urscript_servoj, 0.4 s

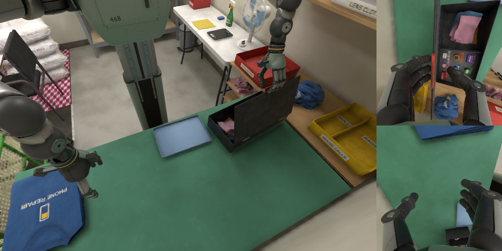R joints 101 43 -118 97 -69 6 -37, 539 -273 268, -1 0 -100, -100 0 1, 88, tips 0 -54 145, 23 51 147, 0 52 147, -23 52 147. L joints 116 105 -118 120 -70 -8 112, 406 495 311, 34 -7 -94, -93 -15 -33, 31, tips 0 25 145, 23 -24 147, 0 -24 147, -23 -24 146. Torso joints 907. Base. Camera 828 -50 820, -55 21 -81, 36 93 0
servoj([1.7612, 0.7491, -2.0623, 1.6902, -1.2004, 0.0970, -0.6485]) # right
rq_move(77) # right
set_thumb([0.000, -0.054, 0.145]) # right
set_index([0.023, 0.051, 0.147]) # right
set_middle([0.000, 0.052, 0.147]) # right
set_ring([-0.023, 0.052, 0.147]) # right
servoj([2.0252, 1.8256, -2.0585, 2.0956, -1.2282, -0.1477, 1.9607]) # left
rq_move(191) # left
set_thumb([0.000, 0.025, 0.145]) # left
set_index([0.023, -0.024, 0.147]) # left
set_middle([0.000, -0.024, 0.147]) # left
set_ring([-0.023, -0.024, 0.146]) # left
set_torso([0.907])
set_base([0.000, 0.000, 0.0000])

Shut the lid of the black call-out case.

servoj([1.7605, 0.7474, -2.0626, 1.6871, -1.2001, 0.0978, -0.6497]) # right
set_index([0.023, 0.052, 0.147]) # right
servoj([2.0081, 1.8996, -2.0540, 2.1261, -1.1980, -0.1463, 1.9051]) # left
rq_move(193) # left
set_thumb([0.000, 0.026, 0.145]) # left
set_ring([-0.023, -0.025, 0.146]) # left
set_base([0.000, 0.000, -0.0005])
